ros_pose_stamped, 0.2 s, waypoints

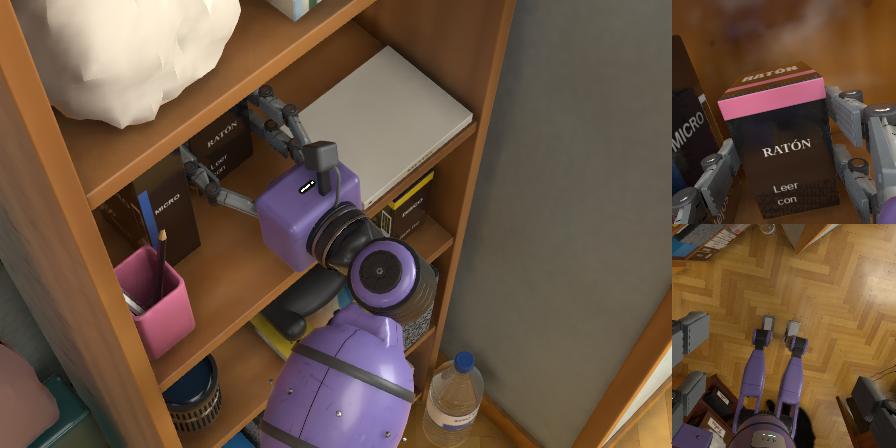R 420 33 594, 0 0 -100, 0 -100 0, 128. L 648 535 357, 70 70 -9, 71 -71 0, 79. Camera 30 404 1267, 49 1 -87, 3 -100 0
right_pose: {position: {x: 0.4199, y: 0.0332, z: 0.5939}, orientation: {x: -1.000, y: 0.000, z: 0.000, w: 0.000}}
right_gripper: {position: 0.1279}
left_pose: {position: {x: 0.6482, y: 0.5346, z: 0.3567}, orientation: {x: -0.683, y: -0.282, z: -0.622, w: 0.259}}
left_gripper: {position: 0.0787}

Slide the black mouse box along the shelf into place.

right_pose: {position: {x: 0.4195, y: 0.0329, z: 0.5941}, orientation: {x: -1.000, y: 0.000, z: 0.000, w: 0.000}}
left_pose: {position: {x: 0.5968, y: 0.4758, z: 0.3619}, orientation: {x: -0.681, y: -0.283, z: -0.623, w: 0.262}}
left_gripper: {position: 0.0749}
